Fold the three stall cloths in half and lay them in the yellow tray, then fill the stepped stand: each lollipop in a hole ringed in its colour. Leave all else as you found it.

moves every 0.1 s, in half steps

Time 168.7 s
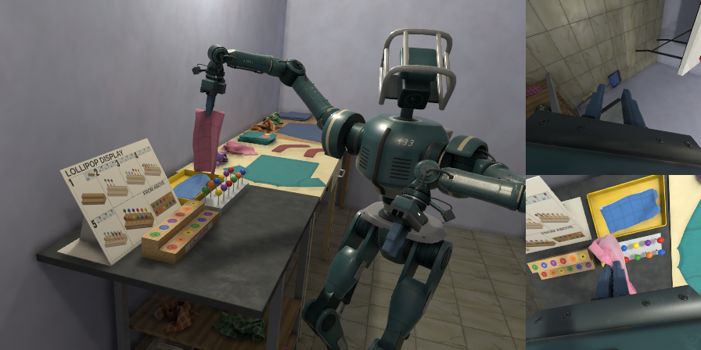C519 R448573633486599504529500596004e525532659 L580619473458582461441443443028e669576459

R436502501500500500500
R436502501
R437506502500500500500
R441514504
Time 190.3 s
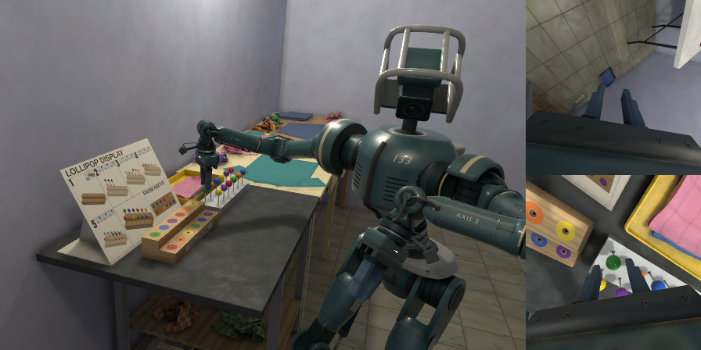C519 R451639614501600500453500588040e520603633 L551619427453582467433443452028e638576401

R500536500e509490509
R500530500
R500522500
R500516500
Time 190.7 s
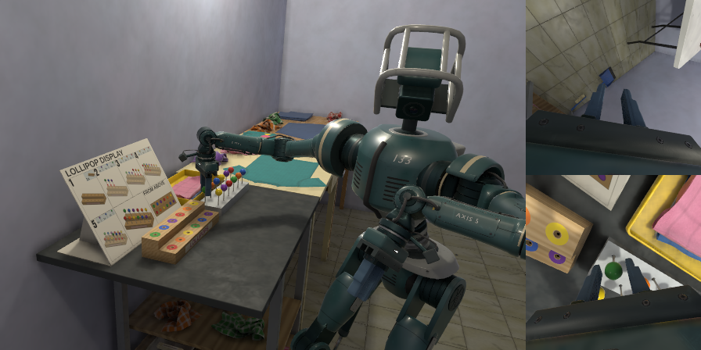C519 R451645614501600500453500588040e522602634 L551619427453582467433443452028e638575401

R500508500
hold
hold
R500500500500500500496
hold
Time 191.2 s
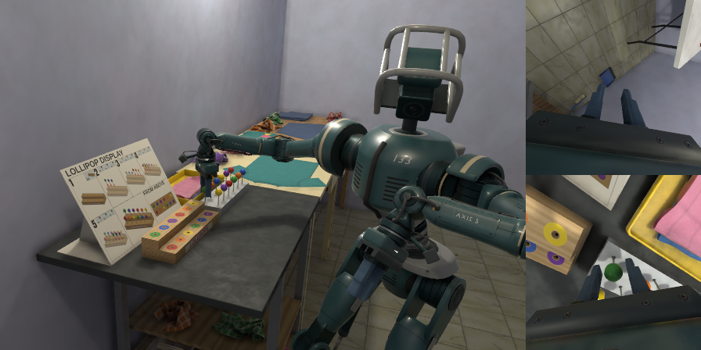C519 R451646614501600500453500588037e522603634 L551619427453582467433443452028e638575401

R500500500500500500496
hold
R498500499500500500496
hold
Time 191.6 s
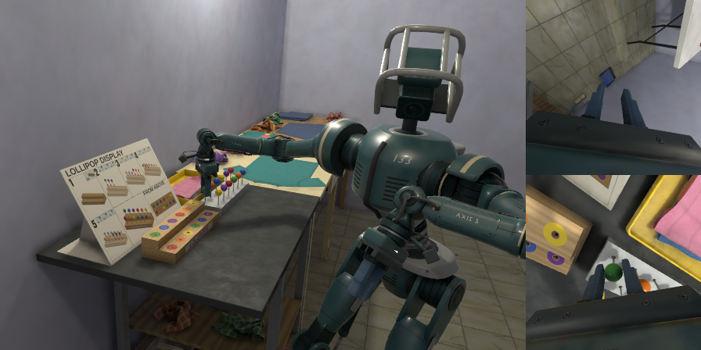C519 R451646614501600500453500588029e522603634 L551619427453582467433443452028e638575401

R500500500500500500496
hold
R500500500500500500496
hold
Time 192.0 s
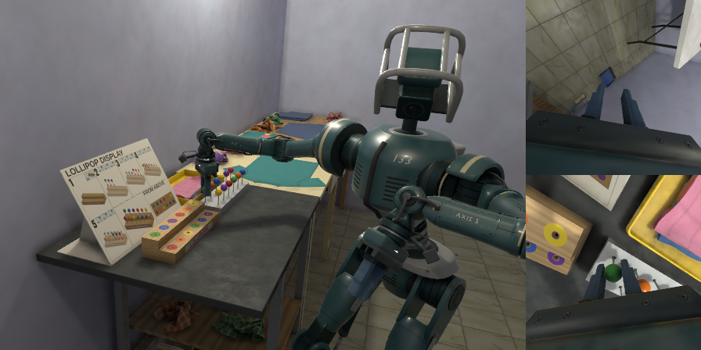C519 R451646614501600500453500588026e522603634 L551619427453582467433443452028e638575401

R500500500500500500496
R500500500500500500505
hold
hold
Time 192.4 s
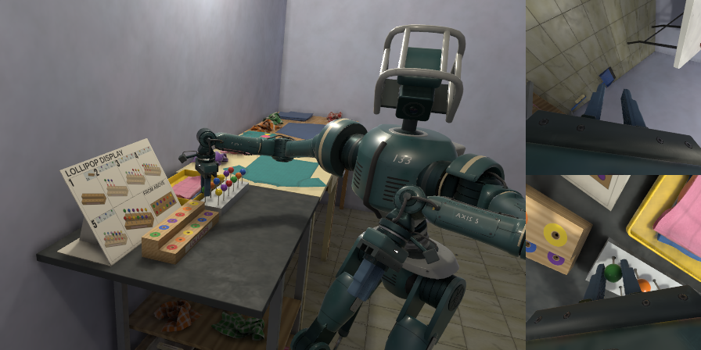C519 R451646614501600500453500588025e522602634 L551619427453582467433443452028e638575401

hold
hold
hold
hold
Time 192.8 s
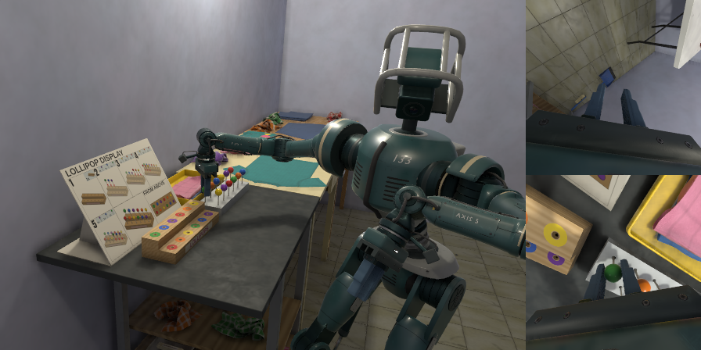C519 R451646614501600500453500588025e522602634 L551619427453582467433443452028e638575401

R500484500
R500466500
R499446497e493470505
R497436489e490458506
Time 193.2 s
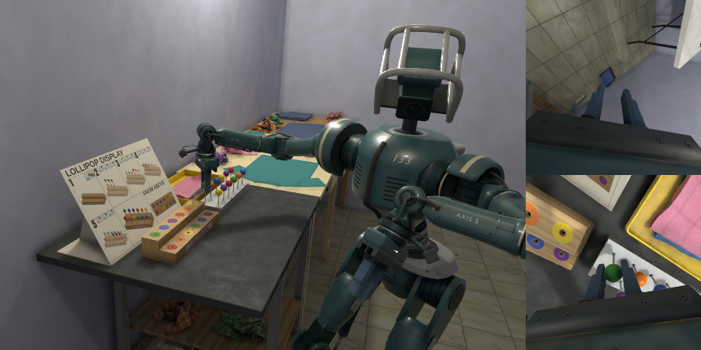C519 R451639613500600500453500588025e521599635 L551619427453582467433443452028e638575401

R493440471502500501500e481452501
R486450451e472446494
R482462440
R480472437
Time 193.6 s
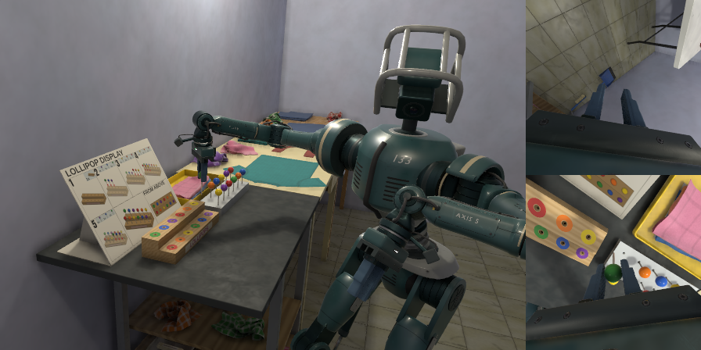C519 R448627604500600501453499588025e515587634 L551619427454582467433443452028e638576401

R477486433
R477494430
R477498428497500501500
R477500428
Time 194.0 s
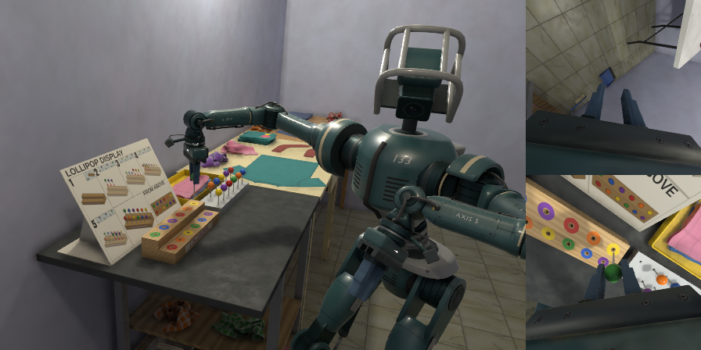C519 R443625589500600501453499588025e508567627 L551619427454582467433443452028e638576401

R477500428
R478500427
R478500427
R477500428
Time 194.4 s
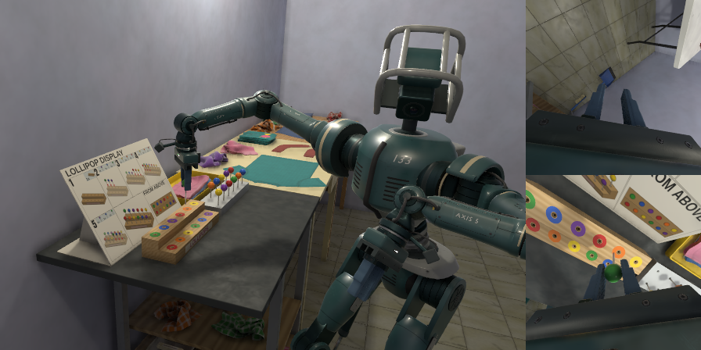C519 R439625573500600501453499589025e500557614 L551619427454582467433443452028e638576401

R477500428
R477500428
R479500429
R479500429
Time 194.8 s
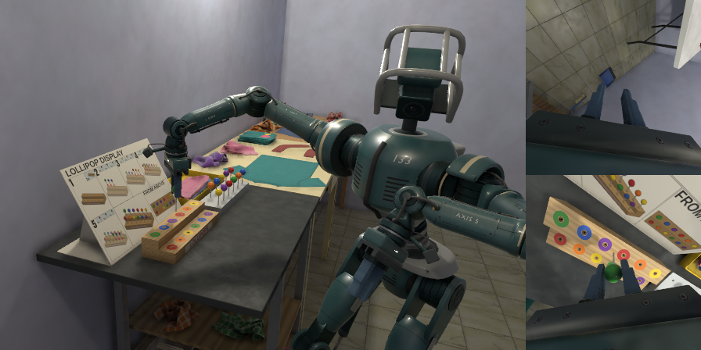C519 R434625558500600500454500589025e494553600 L551619427454582467433443452028e638576401

R479498429
R479500429
R479500429
R479500429
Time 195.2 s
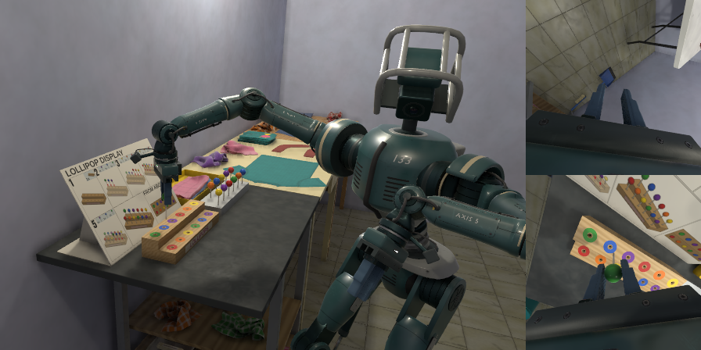C519 R429625542500600500454500589025e489553584 L551619427454582467433443452028e638576401

R482498438
R484498446
R488500459
R490500472
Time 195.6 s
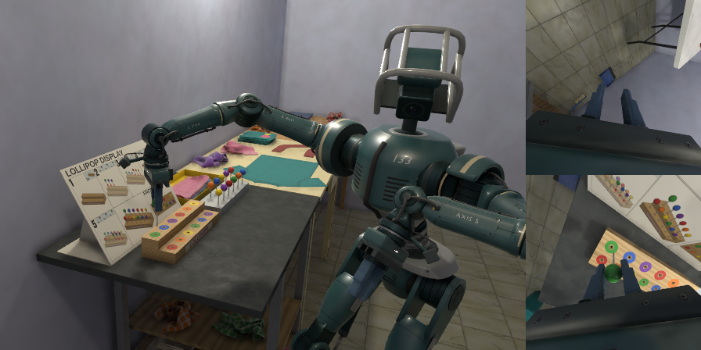C519 R426625530500600500453499589025e487556571 L551619427454582467433443452028e638576401

R494500485
hold
hold
hold
R500500504 B500500501
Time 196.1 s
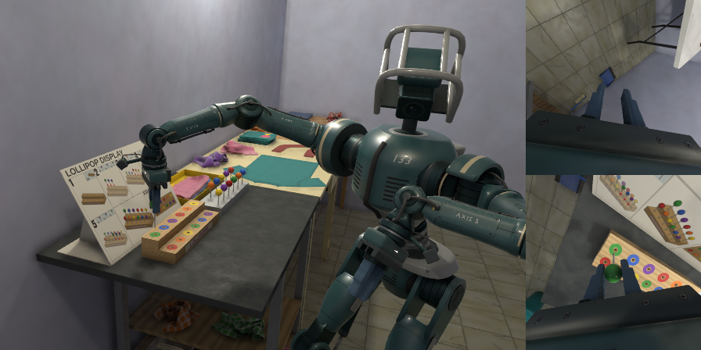C519 R425625528499600500453499589025e487557569 L551619427453582467433443452028e638576401

R501500510 B500500503
R499500518500502500500 B500500506
R498500524500504500500 B500500509
R500498530500506500500 B500500512
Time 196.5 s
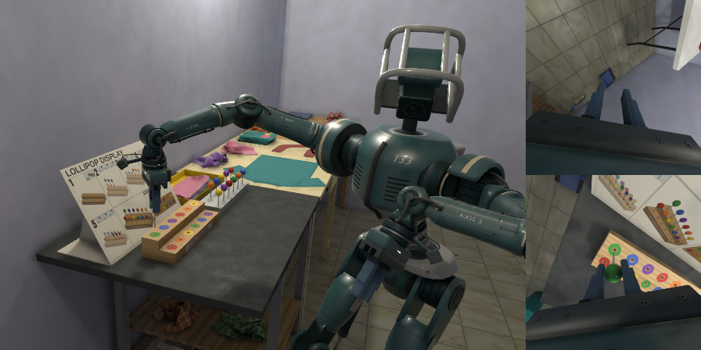C519 R425625529499600500453500588025e486556570 L553619426454582466434443451028e640576402

R500498538500506500500 B500500515
R500500546500506500500 B500500518
R501500548500508500500 B500500519
R500500550501508498500 B500500520
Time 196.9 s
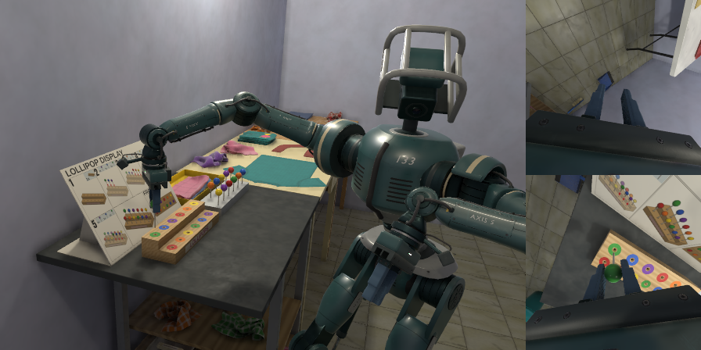C519 R425625529499600500453500588025e485554572 L558619424456582464437443448028e647576404

R500500555501508498500 B500500522
R500500555500510500500 B500500523
R500498555500510500500 B500500522
R500500555500508500500 B500500521
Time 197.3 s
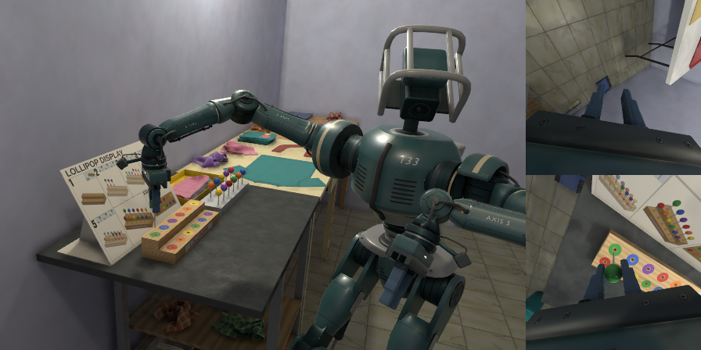C519 R425625529500600500454500589025e483553573 L566619421458582461441443443028e655576407

R501500553500508500500 B500500520
R501500548500508500500 B500500519
R500500541500506500500 B500500517
R499500536502506501500 B500500515
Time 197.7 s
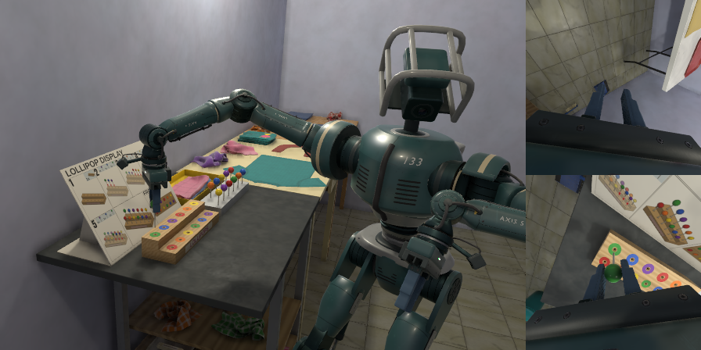C519 R425625529500600500453500588025e482553575 L572619419461582458444443440028e662576410

R499500531 B500500512
R499500522500504500500 B500500510
R501500514 B500500506
R501500507 B500500503
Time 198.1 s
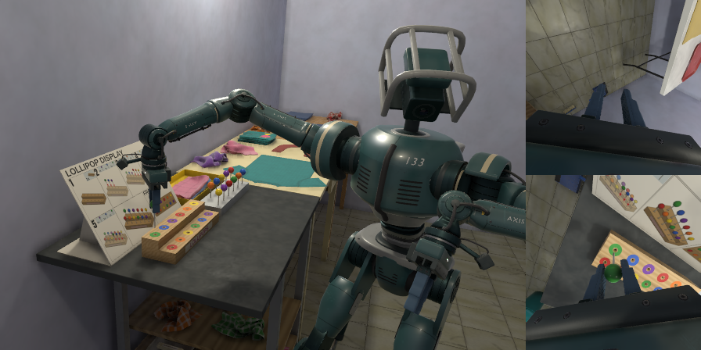C519 R425625528499600500453500588025e482553575 L576619418462582457446443438028e666576412

hold
hold
hold
R499502502
R498506504
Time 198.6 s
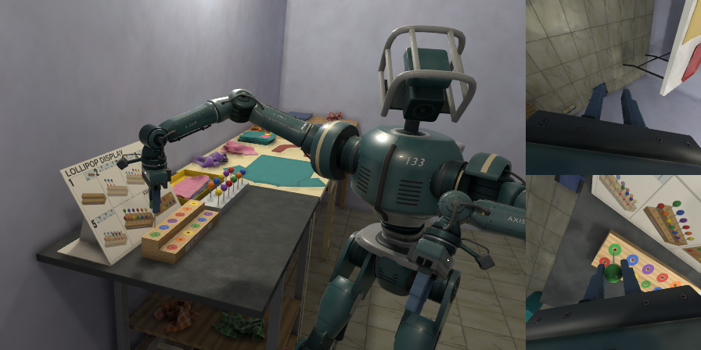C519 R425625529499600500453499588025e482553575 L576619418462582457446443438028e666576412

R499510506
R498512504
R499510502
R500510500
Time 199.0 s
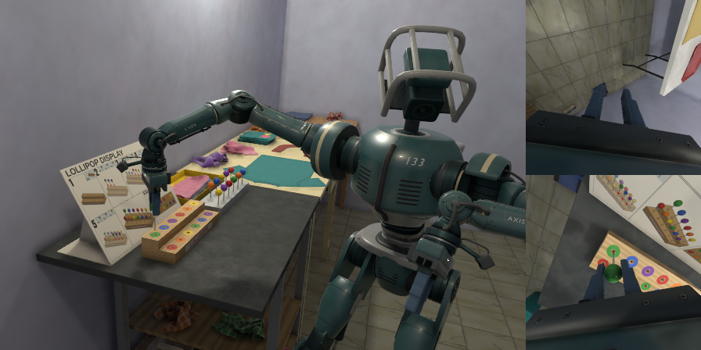C519 R425628529499600500453500588025e481554575 L576619418462582457446443438028e666576412

R500512500
R500512500
R501510498
R501510498
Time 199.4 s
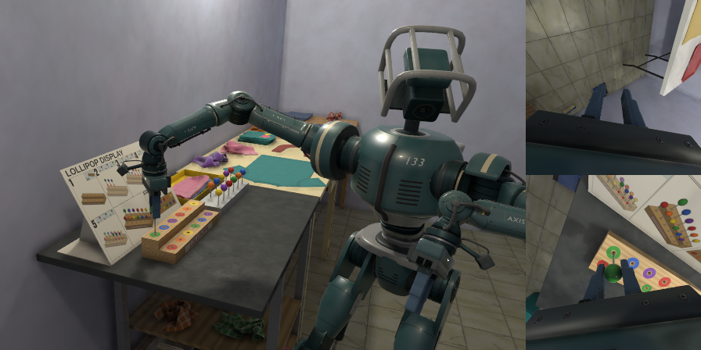C519 R425630529499600500453499588025e481555575 L576619418462582457446443438028e666576412

R500512500
R500512500
R500512500
R500510500
